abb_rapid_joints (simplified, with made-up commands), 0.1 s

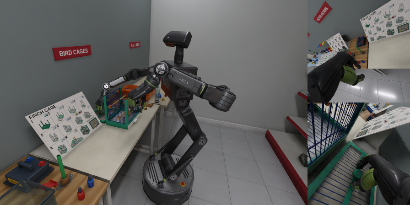R joints 68 36 -88 53 116 -47 -60, 596 -229 29, -1 -1 -100, 50 87 -1, 52, tips 15 14 124, 24 80 125, 6 80 125, -10 40 66, -21 39 59. L joints 76 97 -51 122 89 -77 26, 376 411 353, -1 0 -100, -100 1 1, 10, tips 15 -29 125, 15 -64 126, 6 -43 74, -9 -40 66, -22 -39 60. Torso joints 469. Base. Camera 461 1068 691, -22 -88 -41, -97 22 5
T_ROB_R: MoveAbsJ [67.9,36.2,-88.1,52.6,115.9,-47.2,-60.5], v10, fine, tool0;
T_ROB_R: g_MoveTo 51.5;
T_ROB_R: Set_thumb [15.0,13.6,124.3];
T_ROB_R: Set_index [23.8,80.2,125.3];
T_ROB_R: Set_middle [6.2,80.1,125.3];
T_ROB_R: Set_ring [-9.8,40.0,66.1];
T_ROB_R: Set_little [-21.0,38.7,59.4];
T_ROB_L: MoveAbsJ [75.6,97.3,-50.8,121.9,88.6,-76.9,26.4], v10, fine, tool0;
T_ROB_L: g_MoveTo 10.1;
T_ROB_L: Set_thumb [15.4,-28.7,124.9];
T_ROB_L: Set_index [15.4,-64.4,125.7];
T_ROB_L: Set_middle [6.1,-43.3,74.3];
T_ROB_L: Set_ring [-9.5,-40.0,65.9];
T_ROB_L: Set_little [-21.6,-39.0,59.7];
Set_torso [469.0];
Set_base [0.0,0.0,0.0];

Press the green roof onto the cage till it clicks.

T_ROB_R: g_MoveTo 44.6;
T_ROB_R: Set_thumb [15.0,19.6,124.3];
T_ROB_R: Set_index [23.8,75.2,125.3];
T_ROB_R: Set_middle [6.1,75.1,125.3];
T_ROB_R: Set_ring [-9.8,40.0,65.9];
T_ROB_R: Set_little [-20.7,38.7,59.3];
T_ROB_L: g_MoveTo 9.8;
T_ROB_L: Set_thumb [14.9,-27.9,124.9];
T_ROB_L: Set_index [15.3,-64.1,125.6];
T_ROB_L: Set_middle [6.0,-43.0,73.8];
T_ROB_L: Set_ring [-9.5,-40.0,66.0];
T_ROB_L: Set_little [-21.5,-39.0,59.8];
Set_base [-0.1,0.0,0.0];
